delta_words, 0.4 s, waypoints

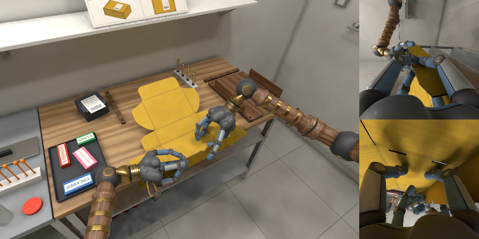R 132 723 577, -51 81 -28, 8 -28 -96, 146, tips 0 -52 177, 32 1 179, 0 114 176, -30 0 179. L 35 701 448, 91 19 36, 18 61 -77, 2, tips 0 12 178, 13 1 177, -1 -10 177, -11 0 178. Base. Camera 1607, 2 72 70, 100 -3 0

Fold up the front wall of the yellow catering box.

R down 9 near 2 tipnear 2 tipright 1 close 5t500496504i502493502m500491504r501500500 L right 0 tipaway 0 close 2t495478484i484486489m501529479r531514475 B500500500
